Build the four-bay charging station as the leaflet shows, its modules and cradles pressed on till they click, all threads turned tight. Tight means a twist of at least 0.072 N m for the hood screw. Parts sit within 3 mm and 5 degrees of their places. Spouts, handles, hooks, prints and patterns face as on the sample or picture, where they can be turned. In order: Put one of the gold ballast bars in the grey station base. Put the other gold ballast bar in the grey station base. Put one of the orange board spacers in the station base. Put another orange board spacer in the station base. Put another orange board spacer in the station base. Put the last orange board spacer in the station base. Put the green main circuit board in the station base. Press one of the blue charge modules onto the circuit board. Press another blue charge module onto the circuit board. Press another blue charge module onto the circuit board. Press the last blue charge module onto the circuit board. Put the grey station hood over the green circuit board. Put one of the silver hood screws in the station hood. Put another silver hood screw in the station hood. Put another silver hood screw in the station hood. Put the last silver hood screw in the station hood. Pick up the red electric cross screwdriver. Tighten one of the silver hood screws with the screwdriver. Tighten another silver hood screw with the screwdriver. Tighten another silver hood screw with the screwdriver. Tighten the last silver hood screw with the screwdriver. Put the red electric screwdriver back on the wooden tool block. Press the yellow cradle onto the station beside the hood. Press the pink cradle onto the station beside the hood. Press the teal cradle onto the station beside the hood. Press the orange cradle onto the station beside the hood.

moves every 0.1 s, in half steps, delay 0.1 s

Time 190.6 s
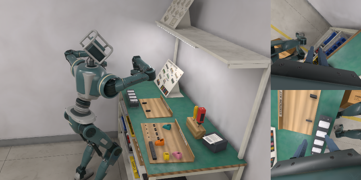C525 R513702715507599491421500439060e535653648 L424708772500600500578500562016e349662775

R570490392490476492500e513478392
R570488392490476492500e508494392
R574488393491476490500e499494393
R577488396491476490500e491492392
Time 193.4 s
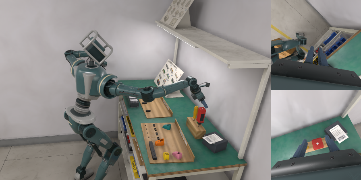C525 R630687599558581506509500400060e528662580 L424708772500600500578500562016e349663776

hold
R500502500502496501500
R501504503502490501500
R500506504502490501500e495484496
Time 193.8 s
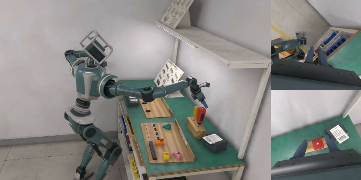C525 R630687599558581507511501401060e528662580 L424708773500600500578500562016e349663776

R499506502500494500500e493476495
Re495484496
R501514498500498500500
R503546499
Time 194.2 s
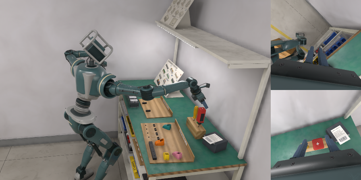C525 R630688600557581510515501401060e527659579 L424708773500600500578500562016e349662776

R503570497502498501500
R503572499
R499558502
R499544502
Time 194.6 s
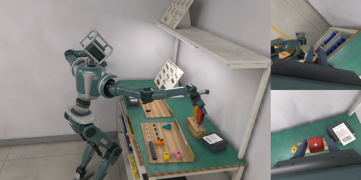C525 R631702600557581511516502401060e526662578 L424708772500600500578500562016e349662775

R500532500
R500522500
R500514500
hold
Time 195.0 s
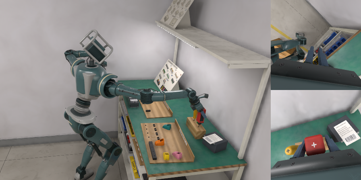C525 R631708600557581511516502401060e526664577 L424708773500600500578500562016e349662775

R500502500
R500500500500500500460
R500500500500500500460
R500500500500500500460
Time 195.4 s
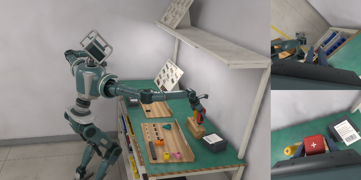C525 R631708600557581511516502401055e526664577 L424708773500600500578500562016e349662775

R500500500500500500460
R500500500500500500460
R500500500500500500490
R500500500500500500490
R500500500500500500490
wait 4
R498488499500504500500
R499476497500508500500
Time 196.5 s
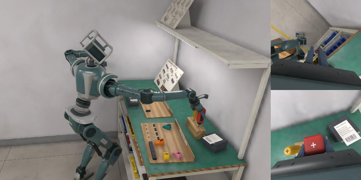C525 R631708600557581511516502401042e526664577 L424708773500600500578500562016e349662776

R501460498500512500500
R501450498498516499500
R499446497498522499500
R499444497500524500500e502476511
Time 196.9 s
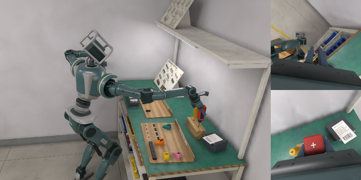C525 R631703599557582507510502401042e527663578 L424708772500600500578500562016e349662775

R499450497500524500500e505474515
R499456497500520500500
R499458497500512500500
R500450500
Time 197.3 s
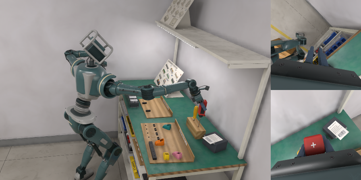C525 R630692599557582496492501400042e528658580 L424708773500600500578500562016e349662776

R500438500
R499432502
R500434500
R499444502
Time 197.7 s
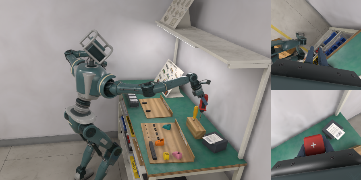C525 R631682598557582496490502401042e529654584 L424708773500600500578500562016e349662776

R500456500
R498468499
R497482501
hold
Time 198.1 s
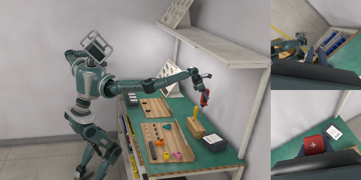C525 R631671598557582496490502401042e529650587 L424708773500600500578500562016e349662776

R500498500
hold
B500501500
B503506500
B507513499
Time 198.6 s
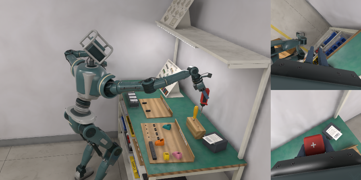C525 R631670598557582496490502401042e529650587 L424708773500600500578500562016e349662776

R499496504 B511519499
B511520499
B508514500
hold
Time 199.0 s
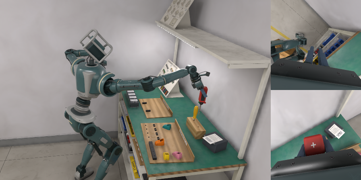C525 R629670606558582495490502401042e528650595 L423708780500600500578500562016e348662783

hold
hold
hold
hold
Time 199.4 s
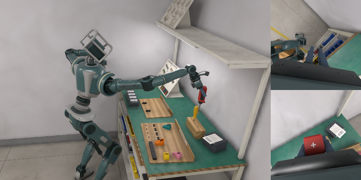C525 R629670607557582495490502401042e527650596 L422708781500600500578500562016e348662785

hold
hold
E495500
E474500
E445500
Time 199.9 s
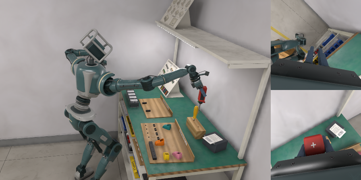C525 R629670607557582495490502401042e527650596 L422708781500600500578500562016e348662785

E421500
E417500
E435500
hold
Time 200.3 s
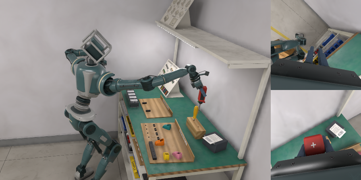C525 R629670607557582495490502401042e527650596 L422708781500600500578500562016e348662785

hold
hold
hold
hold
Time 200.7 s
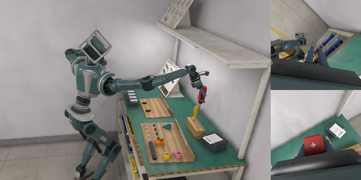C525 R629670607557582495490502401042e527650596 L422708781500600500578500562016e348662785

hold
R494498502500502500500
R477502515500510500500
R453508532500522500500
R430512549500536500500
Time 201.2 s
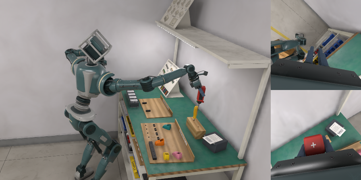C525 R626671609557582492485501401042e527650594 L422708781500600500578500562016e348662785

R412516558500548500500
R403518564500558500500
R399518565500564500500
R399518565500568502500
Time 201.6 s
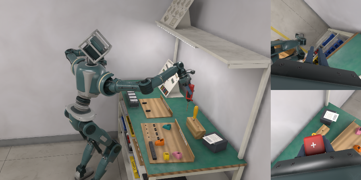C525 R607675621551582473451502413042e525653590 L422708781500600500578500562016e348662785

R403518562500570502500e516468545
R405518562500570502500e518466555
R405516562500570502500e515460561
R407516562500570502500e507444568
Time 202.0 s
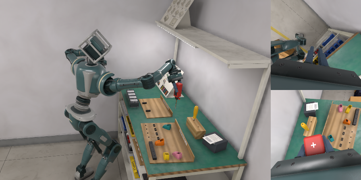C525 R587679634531582452416501446042e528647598 L422708782500600500578500562016e348662785

R407514560498572500500e497430572
R408514558500572500500e491432572
R409514560500572502500e491448568
R409514562500572502500e493464562
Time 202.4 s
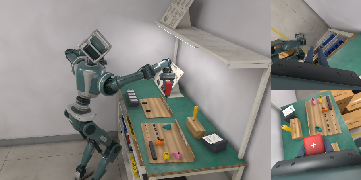C525 R571682644507582443401500487042e528635612 L422708782500600500578500562016e348662785

R409514566500570502500e496478552
R407516568500570500500e500488540
R407516570500570500500e499492532
R405516572500572502500e505504520
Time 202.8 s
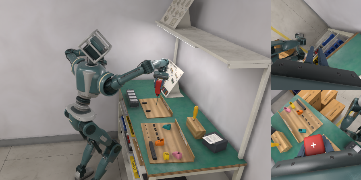C525 R549686659475581447409500542042e527630623 L422708782500600500578500562016e348662785

R403516576502572502500e510516508
R399518581502570502500e514524497
R400518582502568502500e516528493
R404516582500564502500e516530495
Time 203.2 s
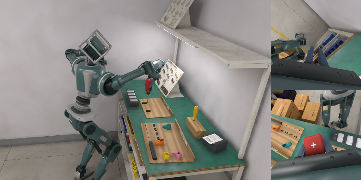C525 R529690675453581466441500581042e528632625 L422708781500600500578500562016e348662785

R409514576500556502500e512522499
R423514565500544502500e508516504
R438510553502534502500e508516504
R458506540502524502500e506512504
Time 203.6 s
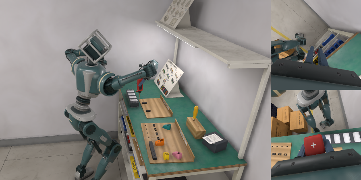C525 R513693687444581482470500595042e531637625 L422708782500600500578500562016e348662785

R473502527502514502500
R487500515
R494498506500502500500
R500498502500502500500
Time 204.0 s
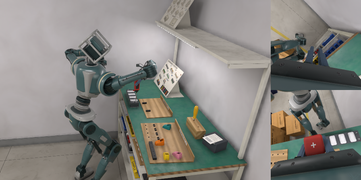C525 R507694693441580489481500598042e532638626 L422708782500600500578500562016e348662785

R500498500
hold
R502498500
R504498500500500498500
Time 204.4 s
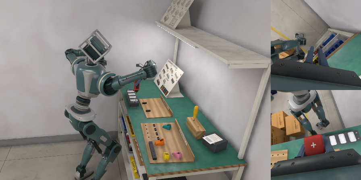C525 R506694693441580490482500598042e532638625 L422708781500600500578500562016e348662785

R504502500
R502504500
R500504500
hold
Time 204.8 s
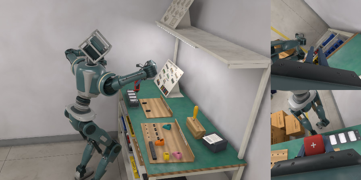C525 R507695693442581490482500598042e532638625 L422708782500600500578500562016e348662785

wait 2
R500500500
R500506500
R500510500
R500512500
